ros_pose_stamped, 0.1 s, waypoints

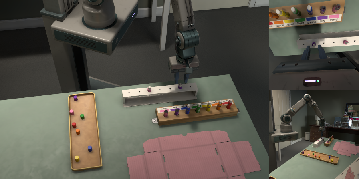R 509 -173 101, 1 0 -100, -86 -50 -1, 28. Base. Camera 659 -1085 1091, -24 61 -76, 93 37 0
pose: {position: {x: 0.5088, y: -0.1729, z: 0.1006}, orientation: {x: -0.867, y: 0.498, z: -0.002, w: 0.002}}
gripper: {position: 0.0280}
base: {forward: 0.0000, left: 0.0000, turn_left: 0.000}

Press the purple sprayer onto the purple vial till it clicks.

pose: {position: {x: 0.5092, y: -0.1731, z: 0.1008}, orientation: {x: -0.866, y: 0.500, z: -0.005, w: 0.005}}
base: {forward: 0.0000, left: 0.0000, turn_left: 0.001}
